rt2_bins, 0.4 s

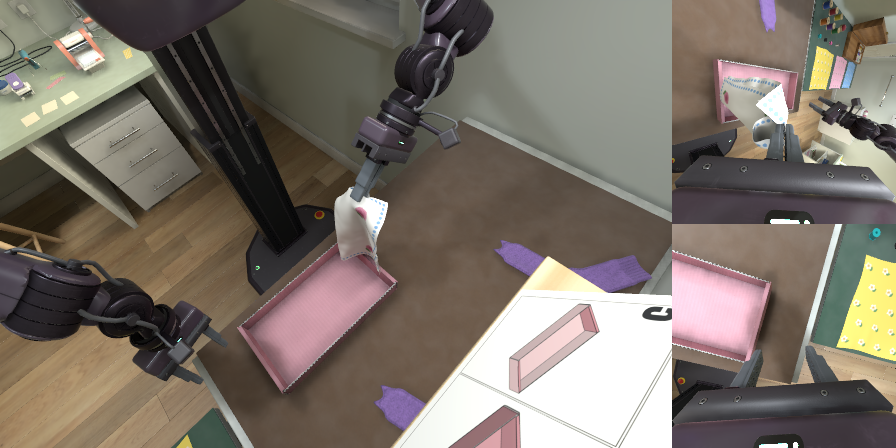R 406 -367 145, 26 0 -97, 34 -94 9, 61. L 443 16 304, 0 -71 -71, 1 -71 71, 2. Base. Camera 696 -196 736, -46 28 -84, 68 72 -14

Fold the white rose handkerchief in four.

0 128 128 128 128 128 128 114 129 112 123 128 128 128 255 128 128 128
